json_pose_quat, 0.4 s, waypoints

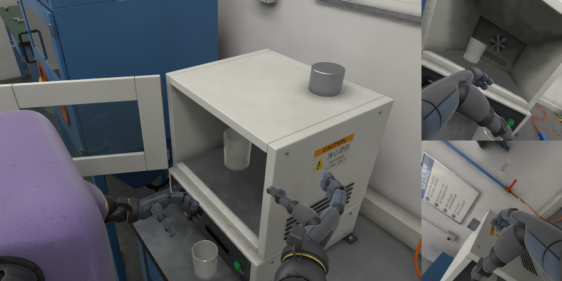R 503 -254 447, 28 95 11, 96 -28 -4, 83, tips 17 -11 104, 26 92 107, 7 92 107. L 420 34 177, 43 -85 -31, -90 -43 -9, 83, tips 17 11 104, 26 -92 107, 7 -92 107. Camera 131 -544 834, 46 70 -55, 84 -55 -1
{"right": {"position": [0.503, -0.254, 0.447], "rotation": [0.458, -0.544, -0.386, -0.588], "gripper": 0.083, "thumb": [0.017, -0.011, 0.104], "index": [0.026, 0.092, 0.107], "middle": [0.007, 0.092, 0.107]}, "left": {"position": [0.420, 0.034, 0.177], "rotation": [0.282, 0.669, -0.456, 0.515], "gripper": 0.083, "thumb": [0.017, 0.011, 0.104], "index": [0.026, -0.092, 0.107], "middle": [0.007, -0.092, 0.107]}}

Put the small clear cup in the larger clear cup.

{"right": {"position": [0.502, -0.253, 0.410], "rotation": [0.458, -0.543, -0.387, -0.588]}, "left": {"position": [0.420, 0.034, 0.139]}}
